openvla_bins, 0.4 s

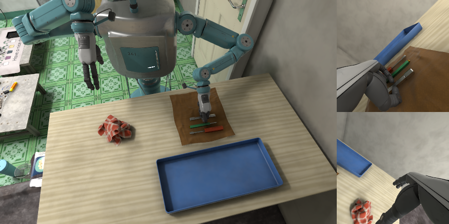R -242 -133 697, 2 54 84, 1 84 -54, 96, tips 15 -12 123, 21 106 124, 4 106 125. L 173 34 1016, 6 70 71, -19 -69 70, 7, tips 18 -30 107, 19 -59 107, 6 -45 63. Base. Camera 877, -2 -54 -84

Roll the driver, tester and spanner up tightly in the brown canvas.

128 128 128 128 128 128 255 128 128 128 128 128 128 128 128 128 127 115 109 128 128 128 32 128 130 126 127 124 128 128 129 136 128 128 128
